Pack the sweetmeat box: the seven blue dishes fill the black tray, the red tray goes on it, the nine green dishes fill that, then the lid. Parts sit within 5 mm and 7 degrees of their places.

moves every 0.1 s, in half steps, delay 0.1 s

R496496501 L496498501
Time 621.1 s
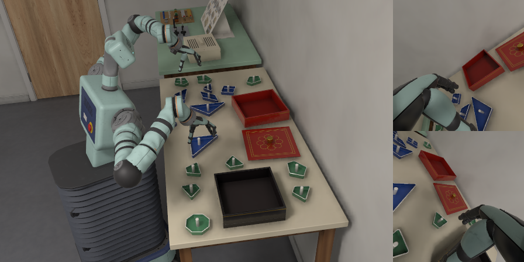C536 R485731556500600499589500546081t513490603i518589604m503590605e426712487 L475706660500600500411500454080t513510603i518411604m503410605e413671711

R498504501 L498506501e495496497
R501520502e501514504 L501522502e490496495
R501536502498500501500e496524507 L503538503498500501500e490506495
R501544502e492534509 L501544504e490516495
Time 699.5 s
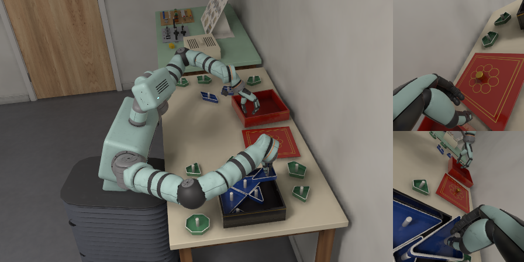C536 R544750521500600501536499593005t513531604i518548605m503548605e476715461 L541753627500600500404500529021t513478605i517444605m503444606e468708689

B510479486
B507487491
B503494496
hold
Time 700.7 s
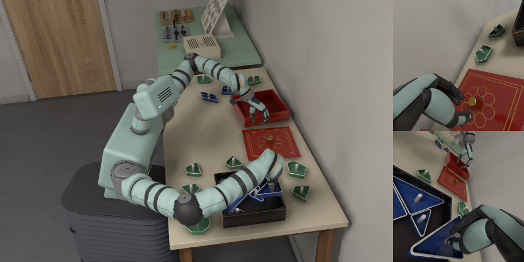C536 R545750504500600501540500592005t513531604i518548605m503548605e475715447 L547753610500600500406500533021t513478605i517444605m503444606e477708675

R495524489501496496500
R494530487501496496500
R495536491
R495542497500498500500
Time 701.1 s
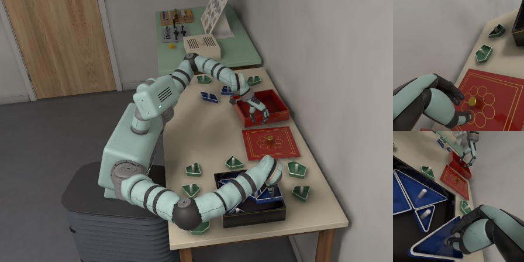C536 R545755503502600501538498592005t513531604i518548605m503548605e474718445 L547753610500600500406500533021t513478605i517444605m503444606e477708675

R496544499
R498542499
R501534496
R505526494
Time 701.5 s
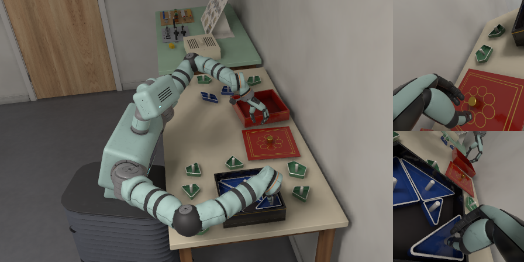C536 R545765502502600501537499593005t513531604i518548605m503548605e474723444 L547753610500600500406500533021t513478605i517444605m503444606e477708675

R505518494
R501512498499500498500
R499504498
hold
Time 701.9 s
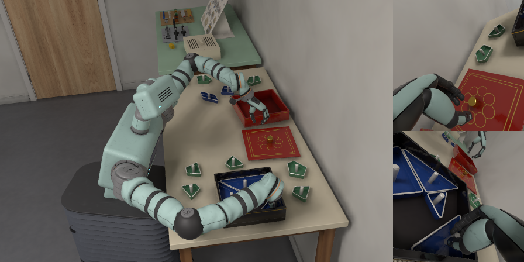C536 R546771501502600501537499593005t513530604i518548605m503548605e474726444 L547753610500600500406500533021t513478605i517444605m503444606e477708675

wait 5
Rt499508498
hold
hold
Rt500504499i499497499m500498499 L497496518500492500500
Rt501500500i500501500m500499500 L495494539500482500500
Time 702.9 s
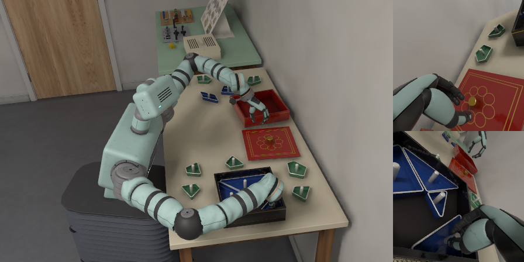C536 R546771501502600501537498593005t513530605i518547605m503548605e474727444 L547753610500600500406500533021t513478605i517444605m503444606e477708675

Rt500499500m500501500 L491494569500470500500
Rt500498500i500502500m500502500 L490496595500460500500
Rt500498500i500502500m500503500 L491498611502452499500
Rt500497500i500503500m500503500 L488500618502450499500
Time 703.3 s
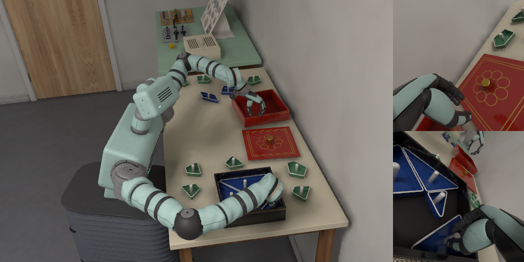C536 R546771501502600501537498593008t513529605i518549605m503549606e474727444 L546752624500600499401500512021t513478605i517444605m503444606e468709680

R498494499t500496500i500505500m500505500 L481502620502448499500
R498486499 L474504620501448502500
R498472499 L468504620501448502500
R496460499500502500500e501478504 L461506617502446499500e451508510
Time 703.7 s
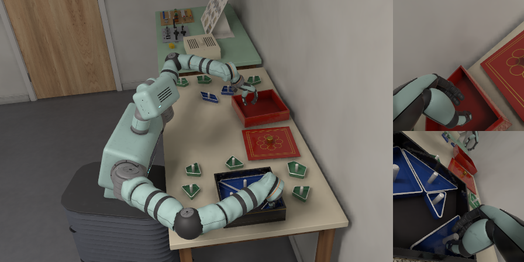C536 R546769501502600501537498593017t513525605i518554605m503555606e474726444 L541754654500600499405499469021t513478605i517444605m503444606e455710684

R491448492500508500500t500498500i500502500m500502500 L461508617502446499500e459510508
R486440481500518500500 L466508618502446501500
R476442467501534502500 L470508617502446501500
R466450456501546502500 L474510618502446501500
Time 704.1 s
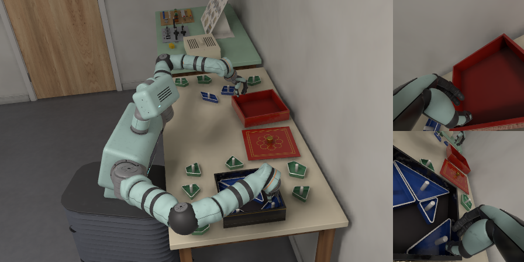C536 R544758498502600500547499588021t513523605i518556605m503556606e471720442 L533756680500600499425499434021t513478605i517444605m503444606e443712686

R463454446501552502500 L476512617502446501500
R461456445501556502500 L476514617502448499500e508502500
R462458447501556502500 L476518619502448499500e519506501
R462458447501556502500 L478522617502450501500
